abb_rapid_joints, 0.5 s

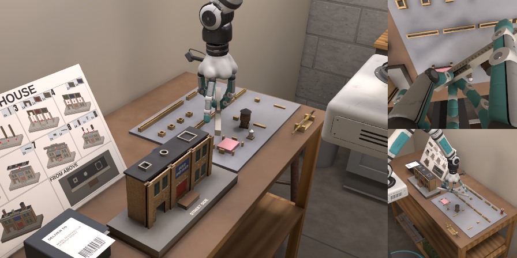R joints 6 39 111 -7 34 149, 531 -67 123, -7 -6 -100, -86 -50 9, 6, tips 0 -10 146, 100 -32 140, 7 10 146, -6 10 147, -93 -30 143. Torso joints 865. Base. Camera -16 952 690, 45 -74 -49, -84 -54 4
MoveAbsJ [6.3,38.6,111.0,-6.6,33.9,149.3], vmax, fine, tool0;
g_MoveTo 6.4;
Set_thumb [0.0,-10.1,145.9];
Set_index [100.0,-32.3,140.0];
Set_middle [6.7,9.9,146.4];
Set_ring [-6.3,9.8,146.8];
Set_little [-93.4,-30.3,143.4];
Set_torso [864.7];
Set_base [0.0,0.0,0.0];

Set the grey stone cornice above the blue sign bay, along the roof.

MoveAbsJ [-0.9,32.0,117.9,-8.6,33.2,136.0], vmax, fine, tool0;
g_MoveTo 0.0;
Set_thumb [0.0,5.0,136.9];
Set_index [100.0,-32.2,140.2];
Set_middle [-1.4,-4.0,136.4];
Set_ring [2.5,-4.3,136.9];
Set_little [-91.8,-30.1,144.0];
Set_base [-0.1,0.0,0.0];
